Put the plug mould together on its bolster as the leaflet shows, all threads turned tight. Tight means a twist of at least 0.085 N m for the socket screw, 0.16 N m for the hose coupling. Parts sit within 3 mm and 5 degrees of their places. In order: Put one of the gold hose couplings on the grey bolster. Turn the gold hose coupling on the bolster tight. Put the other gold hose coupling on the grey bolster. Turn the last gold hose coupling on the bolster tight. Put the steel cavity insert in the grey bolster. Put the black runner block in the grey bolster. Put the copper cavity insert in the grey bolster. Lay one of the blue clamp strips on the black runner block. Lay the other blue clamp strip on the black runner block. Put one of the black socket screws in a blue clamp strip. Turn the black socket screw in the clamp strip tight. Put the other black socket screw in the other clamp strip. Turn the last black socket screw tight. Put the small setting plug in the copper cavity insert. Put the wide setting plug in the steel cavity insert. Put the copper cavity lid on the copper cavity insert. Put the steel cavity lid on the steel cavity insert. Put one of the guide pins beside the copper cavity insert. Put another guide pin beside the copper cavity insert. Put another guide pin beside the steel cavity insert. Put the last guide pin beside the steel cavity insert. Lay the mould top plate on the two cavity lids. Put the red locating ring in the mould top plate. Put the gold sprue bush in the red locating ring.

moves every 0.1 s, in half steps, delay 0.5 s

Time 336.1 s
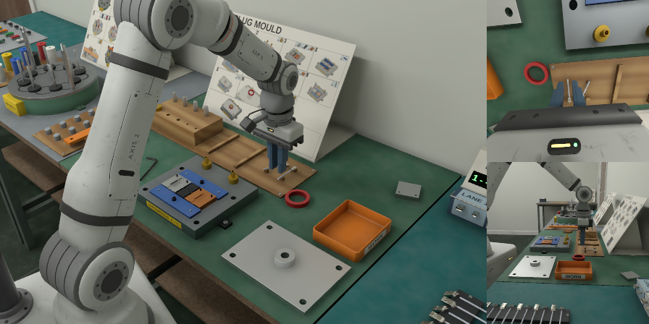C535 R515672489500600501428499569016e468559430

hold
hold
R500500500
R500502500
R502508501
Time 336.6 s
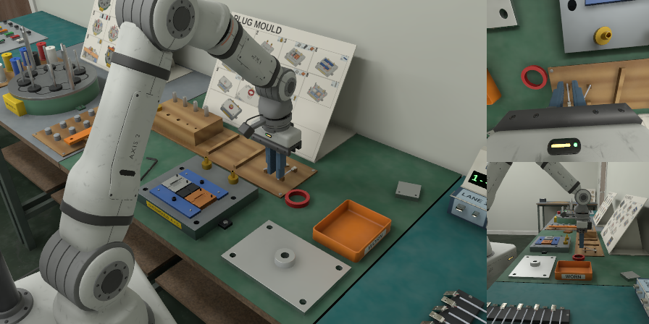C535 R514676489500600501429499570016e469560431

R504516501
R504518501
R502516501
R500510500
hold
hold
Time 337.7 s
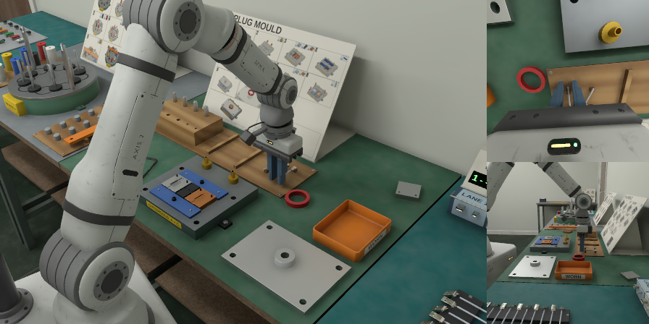C535 R515680489500600501429499570016e471561433

hold
hold
hold
hold
R497482498
R489464494
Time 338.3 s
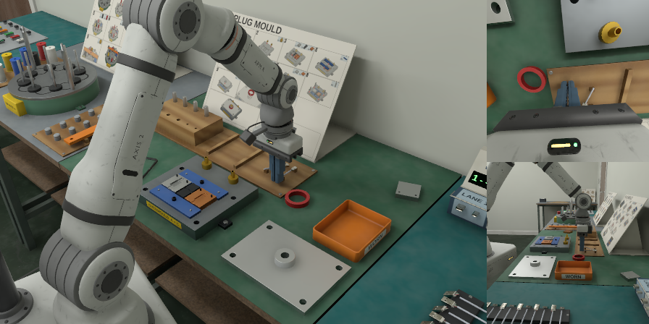C535 R515680489500600501429499570002e471561433

R462448480
R433446463
R405458446
R391474438
R385488436
R384494435
R385500436
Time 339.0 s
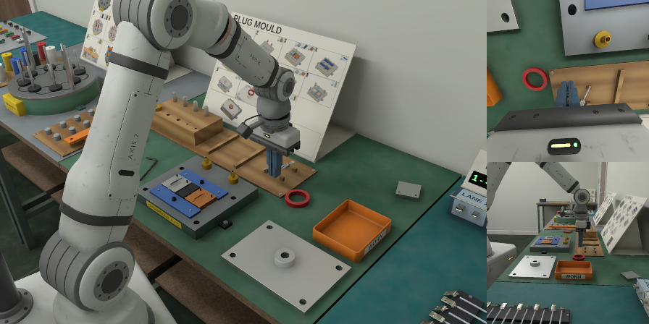C535 R512673487500600501429499570002e467558429

R388502438
R403508445
R423514455
R454522474
R479526491
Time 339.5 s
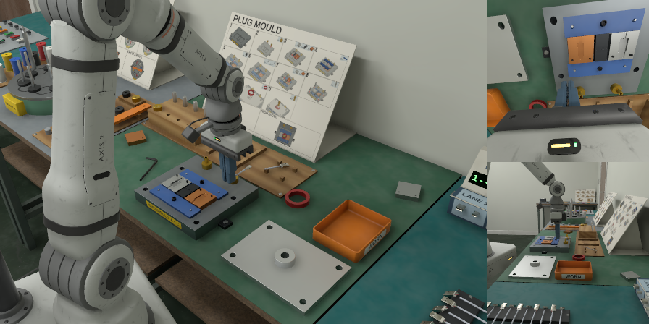C535 R485667471500600501429499570002e448548411

R494518498
hold
hold
hold
hold
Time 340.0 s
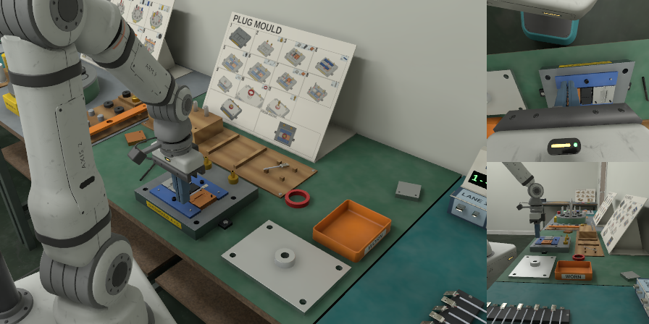C535 R462670458500600501429499570002e439545399

hold
R500506500
R503512500
R503512500
R500510500
hold
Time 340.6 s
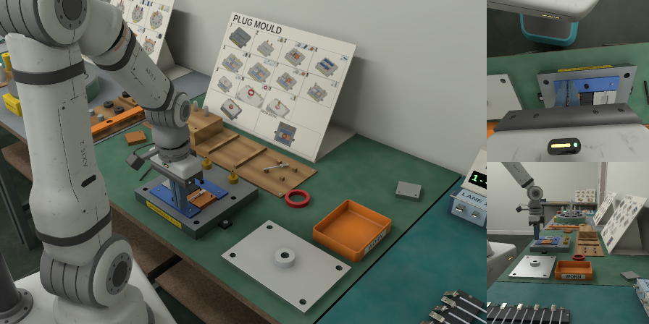C535 R462672458500600501429499570002e439545399

hold
hold
R500500500500500500514
hold
hold
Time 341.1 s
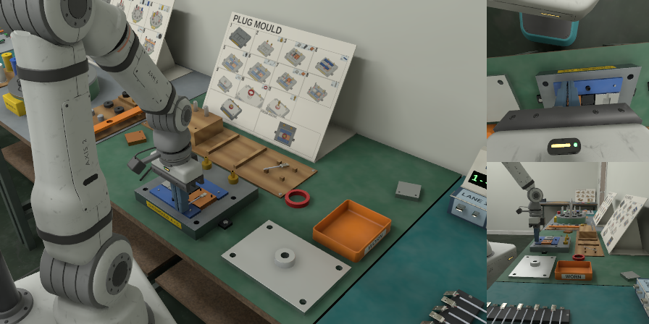C535 R462674458500600501429499570002e440545402

hold
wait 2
R502490501500502500500
R505472504
R521460519500504500500
R550456544499510502500
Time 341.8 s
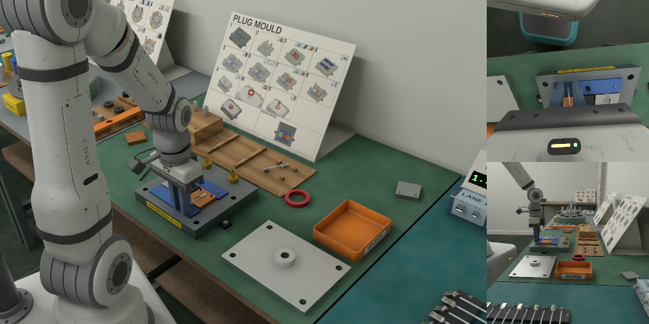C535 R462675458500600501429499570016e440545402

R577466567497514500500
R591482581497518500500
R596494588499520502500
R599500590499520502500
R601504589499520502500
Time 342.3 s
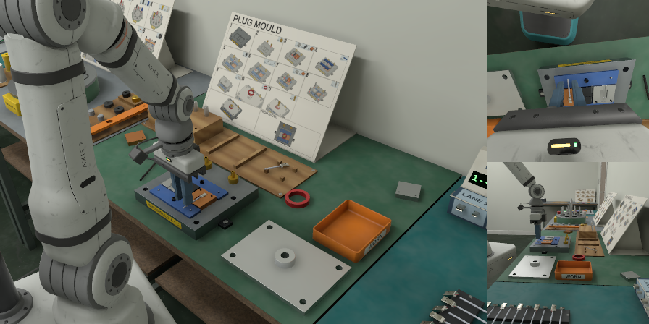C535 R465669461500600501430499572016e439545399

R598510586499518502500
R587522578499516502500
R569536561500512500500
R544540542501508498500
R521536519501506498500
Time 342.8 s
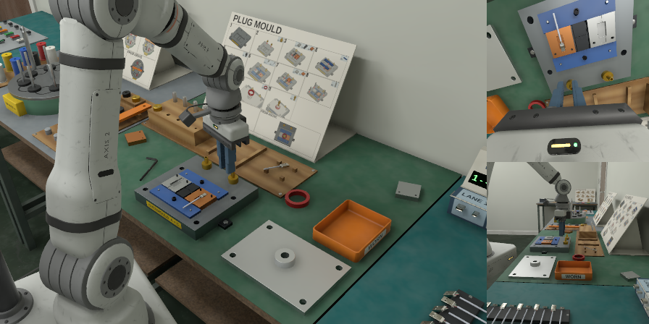C535 R489665483498600499443500582016e451550417

R506524505
R500512500
hold
hold
hold
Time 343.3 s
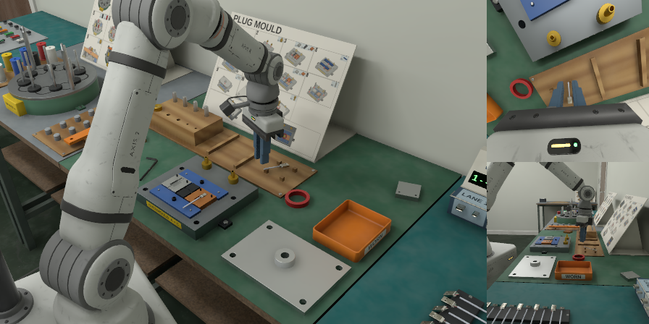C535 R507672499496600498453500588016e466561435

R501508498
R501518498
R501522498
R500516500
R500508500
hold
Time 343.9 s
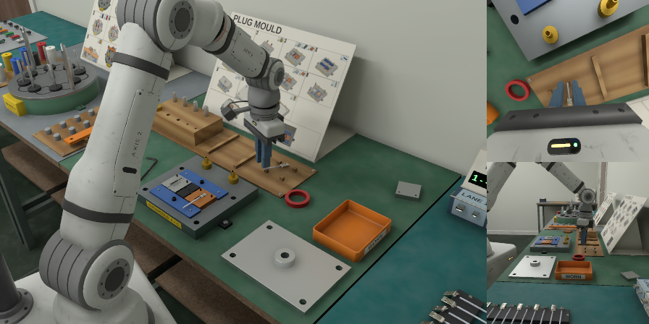C535 R507675499496600499454500589016e467562437

hold
hold
R500500500502500501484
hold
R500500500500500500500
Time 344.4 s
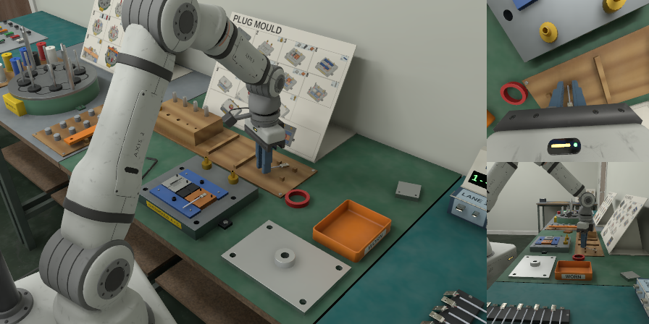C535 R507679499496600498454500589016e469564439

hold
hold
hold
hold
hold
R498482499
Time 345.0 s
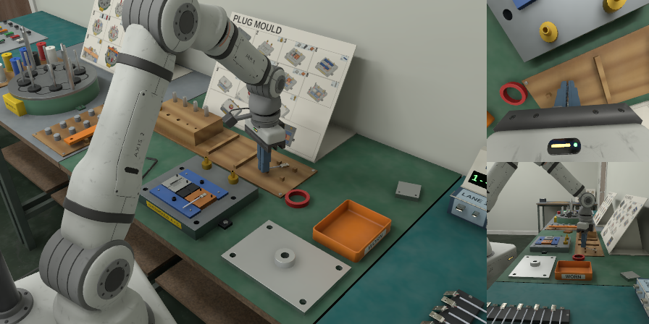C535 R507679499496600499454499589002e469564439

R492466497501498498500
R470450487502494497500
R443448476501490496500
R417456463502488494500
R399470457503486492500
R390484452506484492500
R387492453506482492500
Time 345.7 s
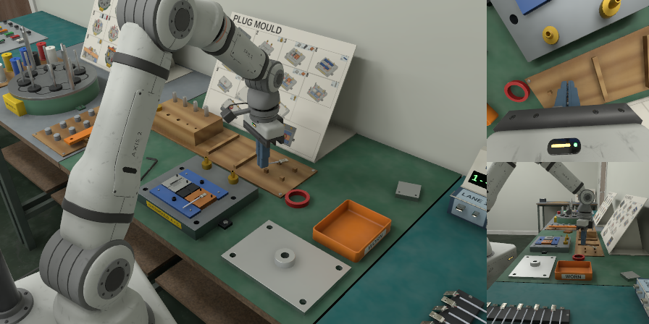C535 R506674499497600500453499588002e467562437

R387496453505482494500
R389498454505482494500
R393500455505484494500
R399504457505486494500
R414514464505490497500
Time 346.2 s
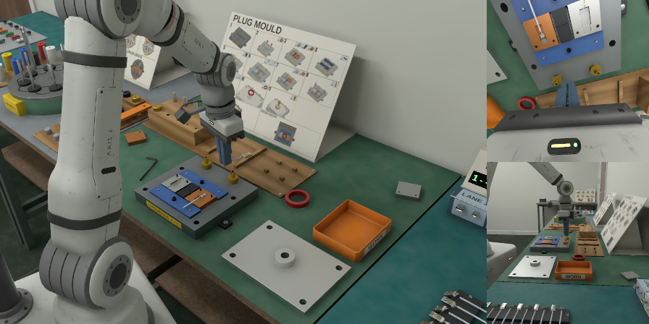C535 R482666488504600503442499582002e451551422

R433522473503492500500
R461526485
R484524495500498500500
R497516500
R500506500
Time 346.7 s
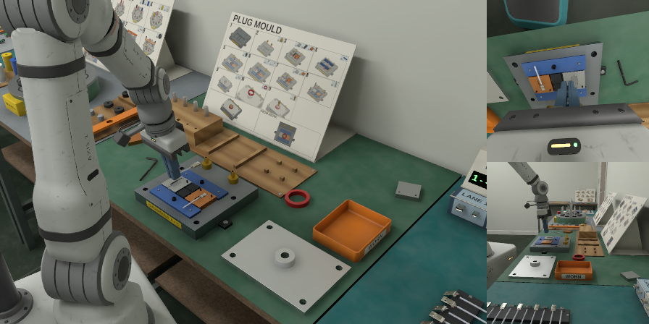C535 R455667476510599509431500573002e438546405

hold
hold
hold
hold
R502498501
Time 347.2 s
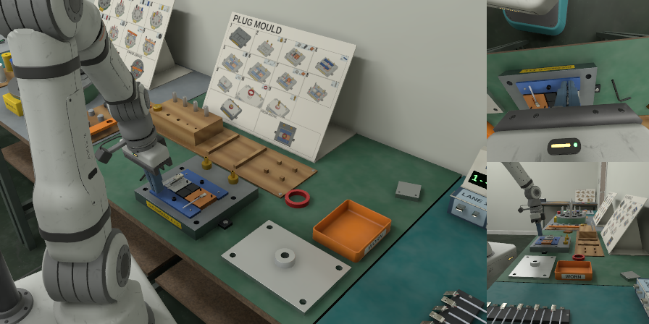C535 R448672473510599510429500571002e437545404

hold
R502500501
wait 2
R498504499
R500510497
R500514497
R500512497
hold
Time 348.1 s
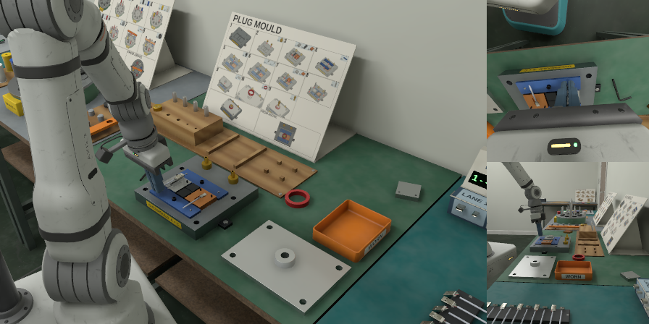C535 R448672473510599510429500571002e437546404

hold
hold
R500500500500500500514
hold
hold
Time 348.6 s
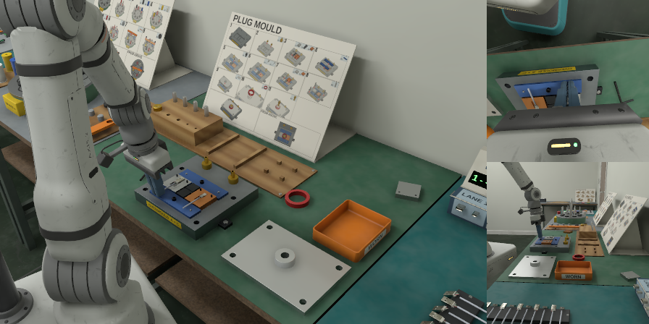C535 R448674473510599510429500571002e437546406

hold
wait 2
R499492502
R499478504
R493470522500504500500
R483472555499508502500
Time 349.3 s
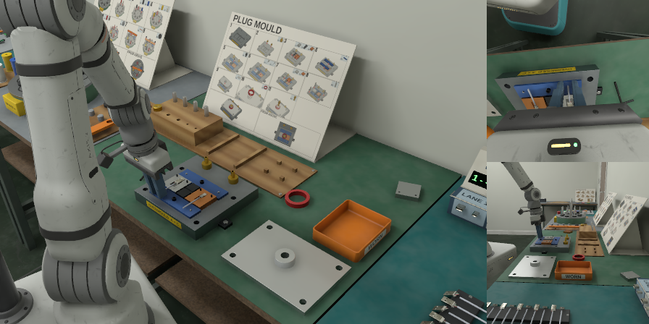C535 R448674473510599510429500571016e437546406

R472482587498512503500
R465492607496514505500
R463498613496518505500
R460502616496520505500
R460502616496520505500
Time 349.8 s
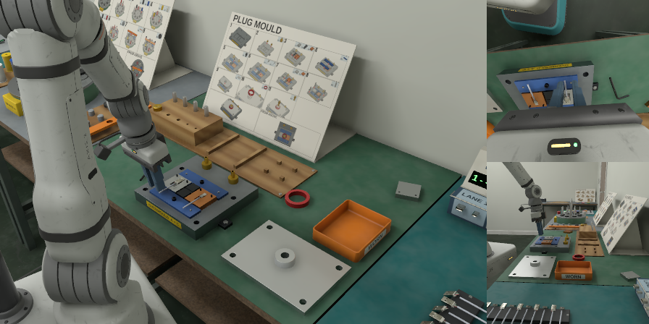C535 R447670476510599510431499572016e437546405

R461500614498520506500
R461500614498520506500
R461500614498520506500
R461506614498518506500
R462512610499516507500
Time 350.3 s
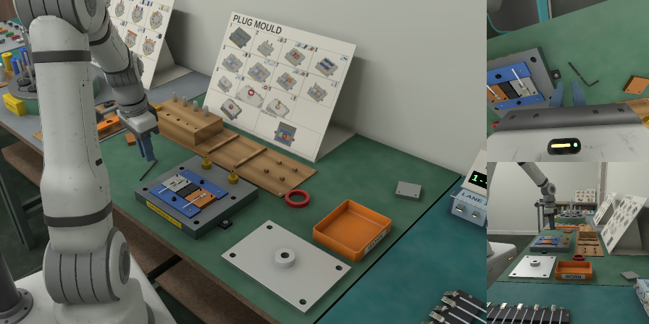C535 R437668504507600505442500582016e435551426

R469522595501514506500
R476532573500512503500
R486536545502508501500
R494532521
R498520506
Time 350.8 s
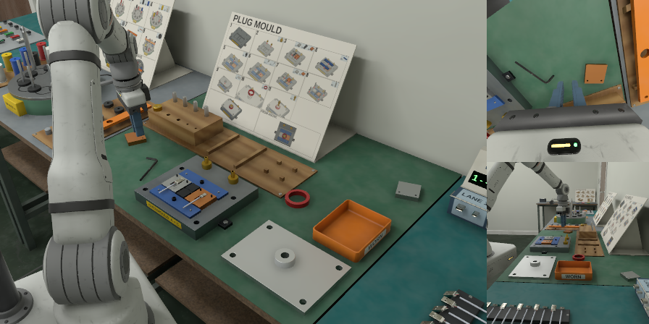C535 R426669533502600501457500590016e432564450

hold
hold
hold
R501500498
hold
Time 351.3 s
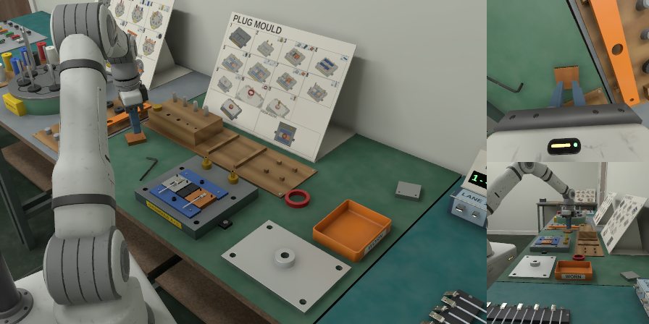C535 R422677547500600501464500593016e429577464

R500500500499500502540
R500500500499500502540
R500500500500500500540
R500498500500500500540
R500498500500500500534
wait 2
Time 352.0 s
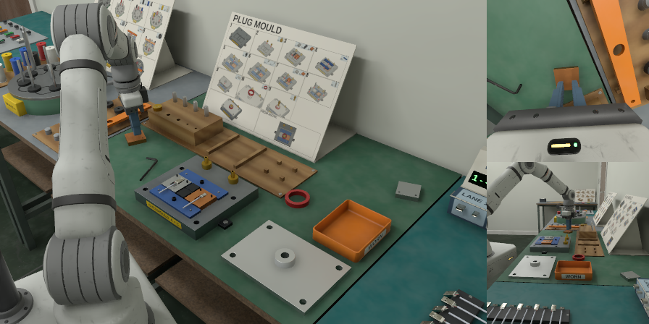C535 R422678547500600501464499593016e429578464

hold
hold
hold
R497506498
R491514495
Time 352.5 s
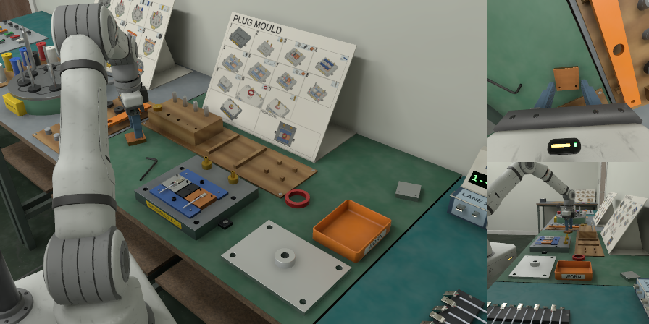C535 R422678547500600500464500593056e429578464

R489522494
R495524496
R498518499
R500508500
hold
hold
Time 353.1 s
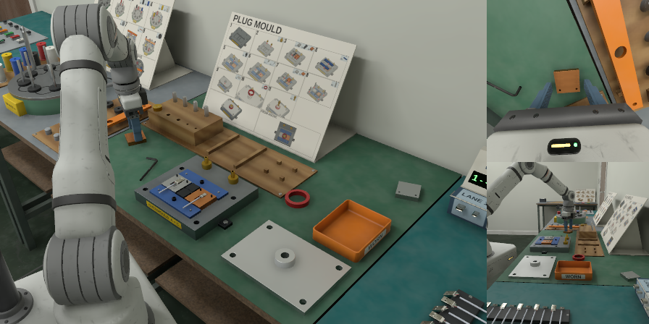C535 R421679547500600500464500593063e429578464

R500500500500500500460
R500500500500500500460
R500500500500500500460
R500500500500500500460
R500500500500500500460
R500500500500500500490
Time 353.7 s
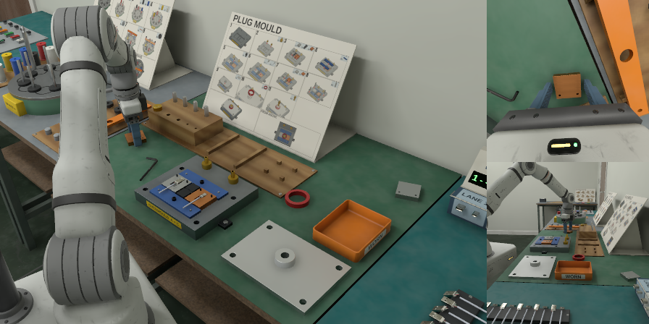C535 R420683546500600500464500593063e429579465

R501490498500500500490
R501474498500498500490
R510454485500496500500
R523436464500494500500
R541432438500490500500
R554442415500486500500
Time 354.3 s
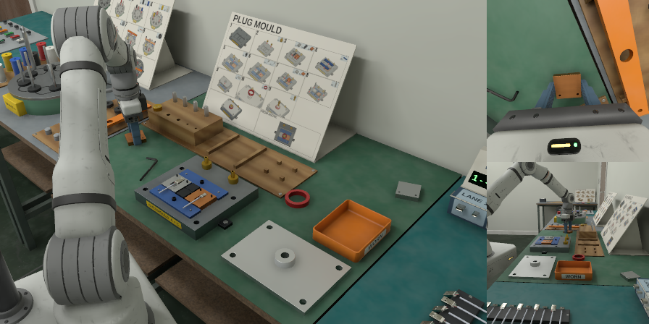C535 R420683546500600500464500593050e429579465

R563462400500486500500
R567476395500484500500
R568486393498484499500
R567492392498484499500
R568496390498482499500
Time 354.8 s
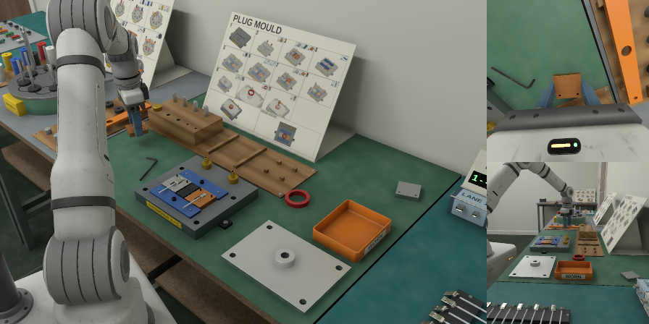C535 R425671539500600501459499591050e431570457

R569498392497482500500
R568498393497484500500
R568498393500484500500
R568498393500484500500
R567498395498486499500
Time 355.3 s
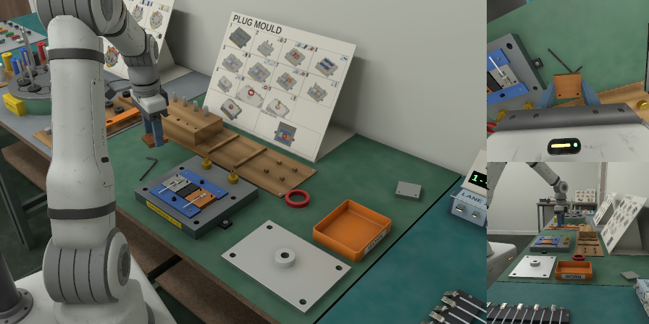C535 R442665513500600501447499585050e438555435

R558504406498488499500
R549510421498490499500
R533518447498494499500
R518524474
R506520492500498500500
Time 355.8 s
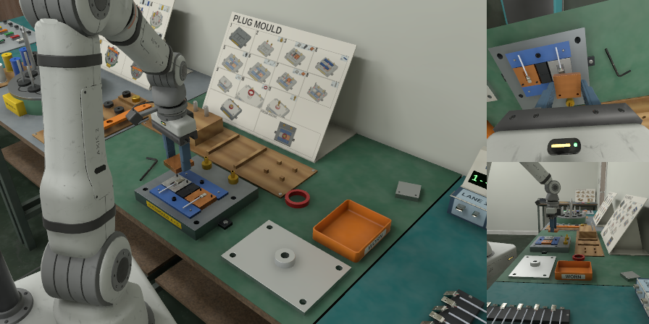C535 R460665485499600501435499576050e442548415

hold
hold
R500498500
hold
R500504500
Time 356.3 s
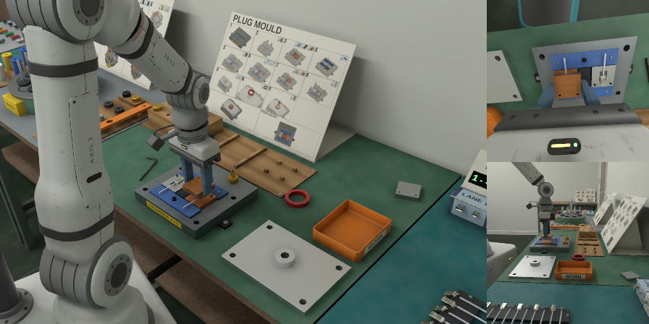C535 R471669468500600501430500571050e443546406

R500512500
R500514500
hold
R500500500
hold
hold
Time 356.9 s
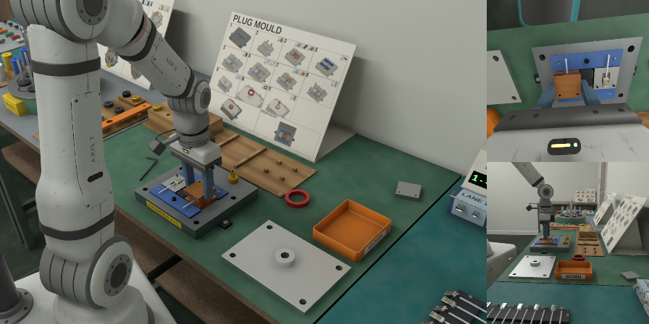C535 R471670468500600501429499570050e444546407

R500502500
R500506500
hold
hold
hold
hold
